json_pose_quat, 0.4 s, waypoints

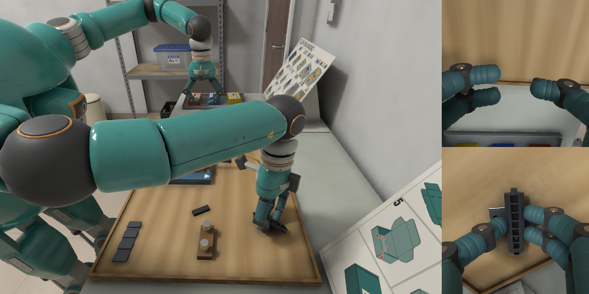R 634 -171 32, 0 0 -100, 54 84 0, 14, tips 0 -16 145, 12 15 146, -12 15 146. L 461 258 115, 0 0 -100, -100 0 0, 25, tips 0 21 129, 12 -20 131, -12 -20 130. Base. Camera 553 -517 430, -4 84 -54, 100 4 -2
{"right": {"position": [0.634, -0.171, 0.032], "rotation": [0.001, 0.281, 0.960, 0.002], "gripper": 0.014, "thumb": [0.000, -0.016, 0.145], "index": [0.012, 0.015, 0.146], "middle": [-0.012, 0.015, 0.146]}, "left": {"position": [0.461, 0.258, 0.115], "rotation": [0.000, -0.708, 0.706, 0.001], "gripper": 0.025, "thumb": [0.000, 0.021, 0.129], "index": [0.012, -0.020, 0.131], "middle": [-0.012, -0.020, 0.130]}, "base": [0.000, 0.000, 0.000]}

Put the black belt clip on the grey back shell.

{"right": {"position": [0.612, -0.150, 0.059], "rotation": [0.001, 0.415, 0.910, 0.002], "gripper": 0.000, "thumb": [0.000, -0.012, 0.144], "index": [0.012, 0.011, 0.145], "middle": [-0.012, 0.011, 0.145]}, "left": {"index": [0.012, -0.021, 0.130], "middle": [-0.012, -0.021, 0.130]}}
